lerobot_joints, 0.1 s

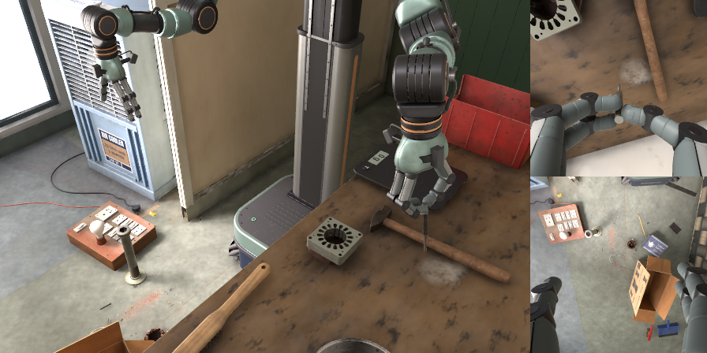R joints 25 0 83 0 -108 -90, 544 -237 895, 0 0 -100, 0 100 0, 126, tips 0 -75 146, 12 74 147, -12 74 147. L joints 36 46 64 25 -103 -44, 509 636 1011, -2 21 -98, -93 37 10, 1, tips 0 11 130, 12 -5 129, -12 -8 131. Torso joints 792. Camera 1131 843 1562, -58 -53 -62, -67 74 -1
{"right_j1.pos": 24.8, "right_j2.pos": 0.0, "right_j3.pos": 82.8, "right_j4.pos": 0.0, "right_j5.pos": -107.6, "right_j6.pos": -90.0, "right_grip.pos": 100, "right_thumb_x.pos": 0.0, "right_thumb_y.pos": -74.9, "right_thumb_z.pos": 145.6, "right_index_x.pos": 11.5, "right_index_y.pos": 73.6, "right_index_z.pos": 146.7, "right_middle_x.pos": -11.5, "right_middle_y.pos": 73.6, "right_middle_z.pos": 146.7, "left_j1.pos": 35.6, "left_j2.pos": 45.8, "left_j3.pos": 64.2, "left_j4.pos": 25.2, "left_j5.pos": -102.9, "left_j6.pos": -44.2, "left_grip.pos": 1, "left_thumb_x.pos": 0.0, "left_thumb_y.pos": 11.3, "left_thumb_z.pos": 129.8, "left_index_x.pos": 11.5, "left_index_y.pos": -5.4, "left_index_z.pos": 129.4, "left_middle_x.pos": -11.5, "left_middle_y.pos": -8.5, "left_middle_z.pos": 131.1, "t1.pos": 792.5}

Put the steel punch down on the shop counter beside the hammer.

{"right_j1.pos": 24.8, "right_j2.pos": 0.0, "right_j3.pos": 82.8, "right_j4.pos": 0.0, "right_j5.pos": -107.6, "right_j6.pos": -90.0, "right_grip.pos": 100, "right_thumb_x.pos": 0.0, "right_thumb_y.pos": -74.9, "right_thumb_z.pos": 145.6, "right_index_x.pos": 11.5, "right_index_y.pos": 73.6, "right_index_z.pos": 146.8, "right_middle_x.pos": -11.5, "right_middle_y.pos": 73.6, "right_middle_z.pos": 146.8, "left_j1.pos": 34.5, "left_j2.pos": 47.5, "left_j3.pos": 61.1, "left_j4.pos": 24.0, "left_j5.pos": -98.3, "left_j6.pos": -46.3, "left_grip.pos": 0, "left_thumb_x.pos": 0.0, "left_thumb_y.pos": 9.9, "left_thumb_z.pos": 129.2, "left_index_x.pos": 11.5, "left_index_y.pos": -5.3, "left_index_z.pos": 129.4, "left_middle_x.pos": -11.5, "left_middle_y.pos": -5.6, "left_middle_z.pos": 129.8, "t1.pos": 792.5}
